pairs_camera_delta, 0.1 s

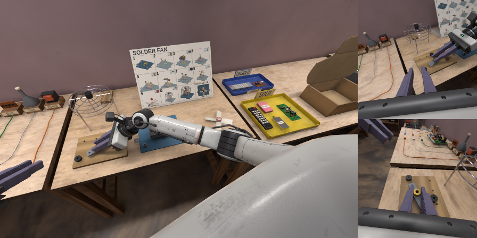R -335 109 598, -83 43 37, -9 -74 67, 21. L -439 140 439, 4 -22 97, 100 3 -3, 24. Base. Head -30 48. Camera 566, 0 -67 -74

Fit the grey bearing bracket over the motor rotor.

R: position x=+16 y=-28 z=-23 rotation rx=+0.0 ry=+1.4 rz=+1.5 grip=-7 | L: position x=+0 y=+0 z=-1 | base forward=+0 left=+0 turn_left=+0.0
